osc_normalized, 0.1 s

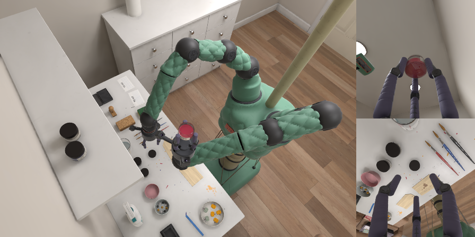R 585 -238 163, 3 0 -100, -29 -96 -1, 70. L 581 19 708, 0 0 100, 100 0 0, 45. Camera 793 235 1312, -32 -38 -87, -81 58 4

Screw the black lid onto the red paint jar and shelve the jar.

[0.003, 0.013, -0.080, 0.000, 0.011, 0.014, -0.37, 0.000, 0.000, 0.000, 0.000, 0.000, 0.000, 0.30]
